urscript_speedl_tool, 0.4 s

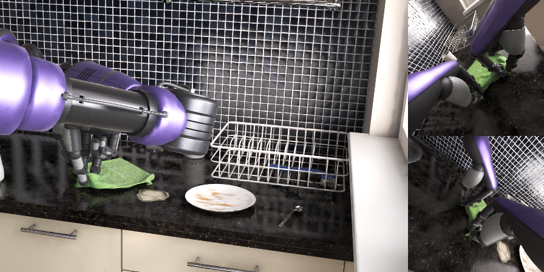R -327 571 1544, 0 100 1, 29 0 96, 0, tips 25 68 218, 43 90 220, 12 95 220, -18 75 98, -39 74 89. L -394 569 1681, -6 100 -2, -97 -7 -25, 0, tips 26 -77 216, 42 -89 219, 11 -99 220, -18 -75 98, -39 -73 89. Camera 614, 1 27 96, 100 -4 0

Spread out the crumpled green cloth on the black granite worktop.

speedl(in_tool([0.002, -0.002, 0.002, -0.01, 0.00, 0.00]), a=5) # right
rq_move(255) # right
set_thumb([0.000, 0.000, 0.000]) # right
set_index([0.000, 0.000, 0.000]) # right
set_middle([0.000, 0.000, 0.000]) # right
set_ring([0.000, 0.000, 0.000]) # right
set_little([0.000, 0.000, 0.000]) # right
speedl(in_tool([0.000, 0.003, 0.001, 0.00, 0.00, 0.00]), a=5) # left
rq_move(254) # left
set_thumb([0.000, 0.000, 0.000]) # left
set_index([0.000, 0.000, 0.000]) # left
set_middle([0.000, 0.000, 0.000]) # left
set_ring([0.000, 0.000, 0.000]) # left
set_little([0.000, 0.000, 0.000]) # left
